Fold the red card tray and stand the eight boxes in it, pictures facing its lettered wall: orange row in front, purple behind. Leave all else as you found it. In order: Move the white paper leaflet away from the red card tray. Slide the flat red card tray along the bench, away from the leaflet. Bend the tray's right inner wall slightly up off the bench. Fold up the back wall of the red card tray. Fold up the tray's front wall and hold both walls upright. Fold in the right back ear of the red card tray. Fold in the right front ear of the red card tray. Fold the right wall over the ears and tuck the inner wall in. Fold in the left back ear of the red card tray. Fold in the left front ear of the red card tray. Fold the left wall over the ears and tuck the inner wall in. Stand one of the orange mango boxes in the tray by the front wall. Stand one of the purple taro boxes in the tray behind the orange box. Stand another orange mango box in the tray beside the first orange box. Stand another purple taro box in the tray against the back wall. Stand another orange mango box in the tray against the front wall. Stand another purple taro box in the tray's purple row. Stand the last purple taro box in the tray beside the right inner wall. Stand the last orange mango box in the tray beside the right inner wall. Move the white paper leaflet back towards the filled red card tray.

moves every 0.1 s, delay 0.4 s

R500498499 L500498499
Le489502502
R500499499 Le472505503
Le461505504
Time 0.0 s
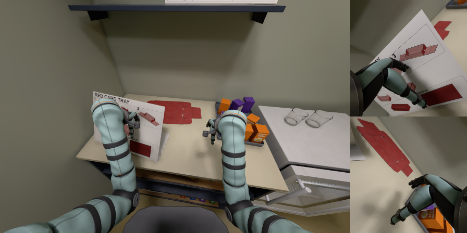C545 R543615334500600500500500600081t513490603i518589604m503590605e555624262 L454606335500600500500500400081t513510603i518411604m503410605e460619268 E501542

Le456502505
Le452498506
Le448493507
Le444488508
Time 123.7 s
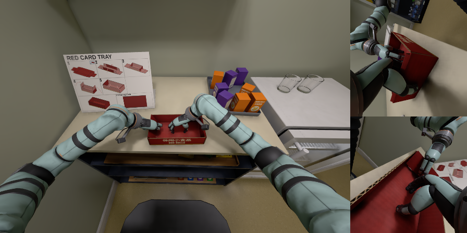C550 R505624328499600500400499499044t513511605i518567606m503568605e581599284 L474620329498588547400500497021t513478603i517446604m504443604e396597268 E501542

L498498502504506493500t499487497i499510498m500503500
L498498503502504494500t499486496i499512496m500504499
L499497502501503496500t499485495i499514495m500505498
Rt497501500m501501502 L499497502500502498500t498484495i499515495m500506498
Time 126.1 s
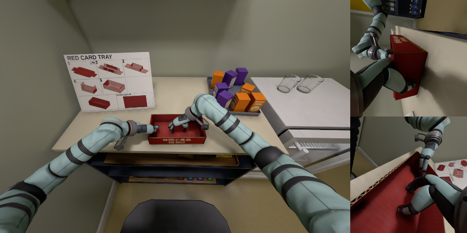C550 R505624329500600501400500499043t511512605i518568605m504568605e581599285 L472622330507576564400507502005t511469603i514452604m504451603e394603257 E501542

Ri499500500 L501505502t502491497i500505498
Rt503499501m500501501 L501507502t501493498i500504499m500503499
L501509502t501494498m500502499
L501510502i500503499
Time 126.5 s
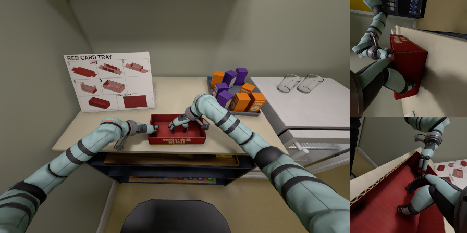C550 R505624329499600500400499499043t512511604i518567606m504567606e581599285 L472621330507576564400507502005t511469603i518452604m504452603e394603257 E501542

Rt503499500 Lt503492498m500499501
L500508502t504492498
hold
Rt504498500 Lt504493498i500501499
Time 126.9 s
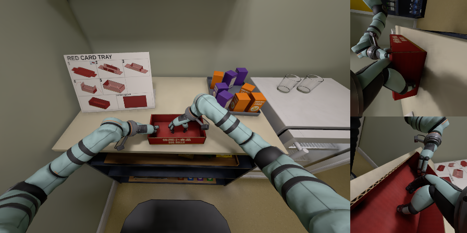C550 R505624329499600501400499499043t512512605i517568606m503568606e581599285 L472622330507577564400507502006t510471603i518453604m504452603e394603257 E501542

hold
Ri500500499
Rm500501500
hold
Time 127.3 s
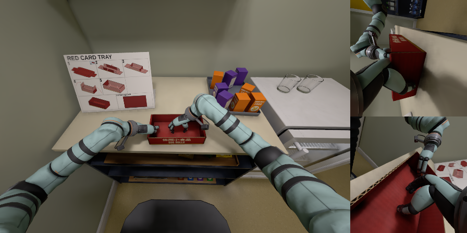C550 R505624329499600501400499499043t512512605i517568606m503568606e580599285 L472623330506577563400507502007t510471603i518453603m504451604e394603257 E501542

Lm500499500
Rt502499500i500500501m500500501
Li499501500
Rt501499500 L500508502
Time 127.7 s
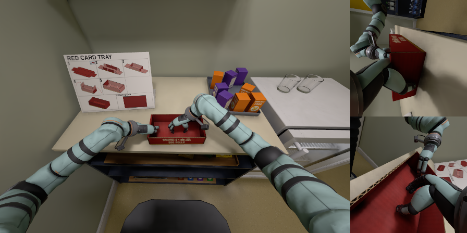C550 R505624329500600501400500499044t514511604i517567605m503568605e580599285 L472623330506577563400507501007t510471603i518453603m504451604e394603257 E501542

L500510502
hold
Ri501500500
hold
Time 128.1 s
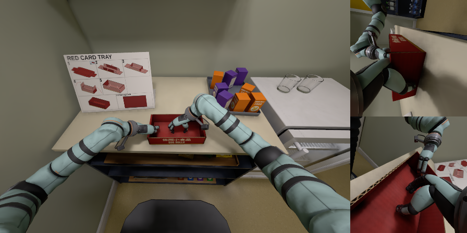C550 R505624329499600500400499499044t514511604i517567605m503568605e580599285 L472623330506577563400507501008t510471603i517453603m504450604e394603257 E501542

Rt500499500
hold
Ri501501500m501499501
Rt499500501
R502505500499498499500 L500504502
R504504501 L501498503
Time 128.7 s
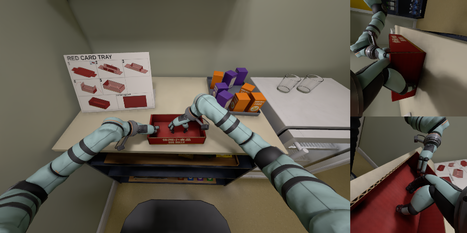C550 R505624329499600501400499499045t514511604i517567605m503568605e580599285 L472623330506578562400507501008t510472603i517453603m504450604e394603258 E501542

R511503511500499499500 L508497514m500501500e510504508
R519504522t498499500m500499501 L517498525503502500500t502492498e520504519
R524504528500501500500i499500500 L523499530502503500500t501493498i500503499e523501525
R525504529500502500500t497499500m499499501 L524499530t500493498e524499527
R524504529500502499500t496499500 L523499529500502500500m500501500e524498526
R523504527500502499500 L521499528
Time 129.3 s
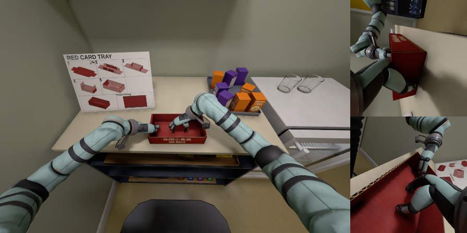C550 R507624330500600500400500497044t514511605i518568605m504568605e581598285 L473622332506577563400507502007t512471603i517452604m504450604e396603259 E501542

R516504518 L514499518501501500500
Rt497500499m499501501
Rm499502501 L501499500
Rm499502501 Lt500493498
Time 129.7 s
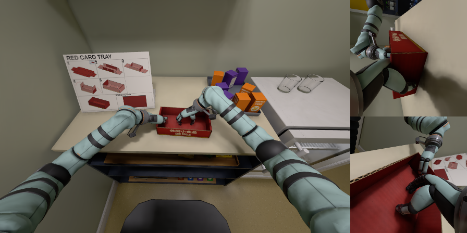C550 R516624342500600500400500499044t514511605i517568605m504567605e581594288 L482622346508577563400506505007t512471603i517453604m504451604e406603271 E501542

Rm499502501 Li500504499
Ri501499500
Rm499503501 Lm500502499
Rt501500500 L500500499
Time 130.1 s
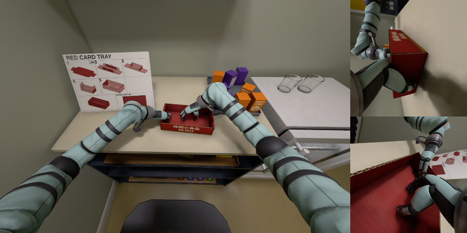C550 R519624346500600500400500500044t512511604i517568605m504566605e581592289 L486622350509577564400506506006t512470603i517452604m504451604e409602274 E501542

Lt499493498
Rm499503501 Lm500502500
Rm499503501
Rt502500501
R501494500i500498500m500503501 Lt500496499i500502499m500501499
R501475500 Lt500499500i500501500m500500499
R500456499i499500500m501500500 L500498500t500501500i500499500m500499500
R501450498i500501500m501498499 L500496499t500502500i500498500m500498500
R505452497500503500500i500501500 L500492498498500500500t500502500i500497500m500497500
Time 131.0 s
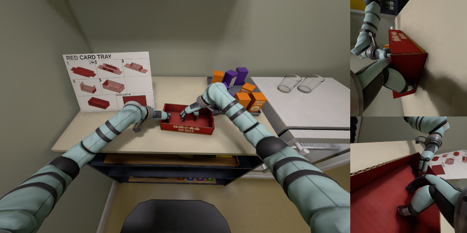C550 R519624347499600500400499500044t511511604i518568605m503568605e581593289 L485622350509577564400506506006t511470603i517453604m503451604e409602274 E501542

R514457494500509500500 L500487498495500500500t500502500i500497500m500497500
R525466491500516500500 L500481499490500500500t501508500i500491501m500491501
R536479487500523500500e536498482 L501474498483500500500t501514501i500486501m500486501
R544488485500527501500 L501470498478500500500t501516501i500483501m500484501
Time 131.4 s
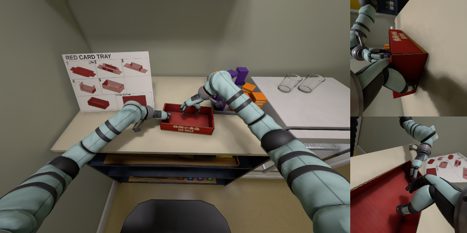C550 R520606346500600500400500501044t513511605i518567605m503569605e585582293 L485622349509577563400506506010t511473604i517451604m503449604e409601274 E501542

R546491484500528501500 L501470498475500501500t501512500
R545492484499528500500 L498466497478499500500
R544493485499528500500 L492459496487495500500i500497500
R543492485499529500500e532491468 L481462493494488499500
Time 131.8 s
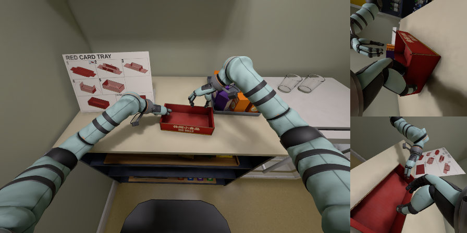C550 R532594342500600501404500529044t513511605i518568605m504568605e602579285 L485613349509588547400508505031t512482604i517439605m503438605e409590283 E501542

R543491484499529499500e529488467 L466475489495479499500
R543491484500528499500e527484466 L455487486494473498500
R543491484500528500500e524481466 L452492485494470498500
R535494487499523500500 L452493485493470498500
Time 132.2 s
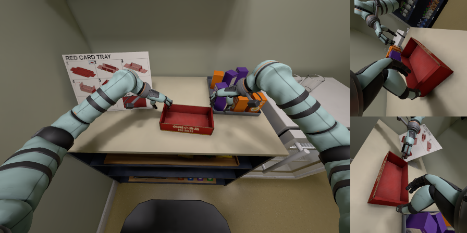C550 R550591337500600500422499563044t513511605i518568605m504568605e615577274 L484600347508597523400508499048t512491604i517430605m503430605e408579289 E501542

R518497494499512499500 L453492486493470498500
L453493486493470499500e471481470
L452493486493470499500e474479469
L452492486493470499500
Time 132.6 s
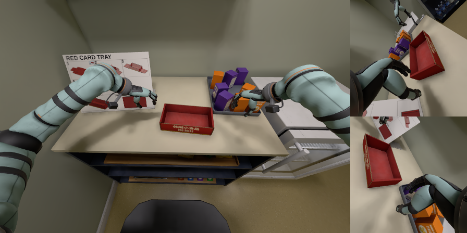C550 R570588330500600501456499590044t513511605i518568605m504568605e628570259 L466593342503598518408509461049t513491604i517429605m503430605e392573280 E501542

L453491485493470498500
R500498498 L462493487494476499500
L481496493497488500500
hold
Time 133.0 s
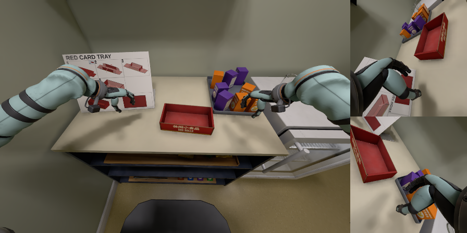C550 R574587329500600500466500594044t513511605i518568605m504568605e630567256 L445590335499600508436506423049t513491604i517429605m503430605e378564265 E501542

hold
hold
L500499498500500500500 B500498503
B501489511
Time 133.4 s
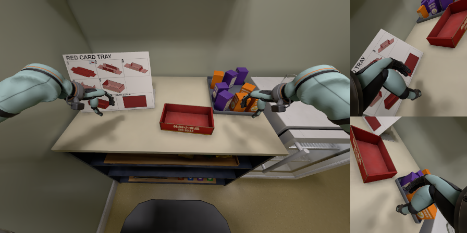C550 R574587329500600500466500594044t513511605i518568605m504568605e630567256 L430587330500600500465500406049t513491604i517429605m503430605e372553255 E501542

B502477524
B504465537
B505455548
B506446557
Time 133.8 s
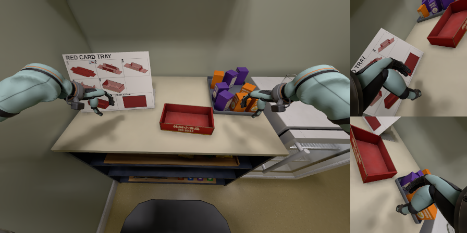C550 R574587329501600500466500594044t513511605i518568605m504568605e630567256 L430587330500600500465500406049t513491604i517429605m503430605e372553254 E501542

L502498500 B508441562
B508439565
B508439566
B508442562
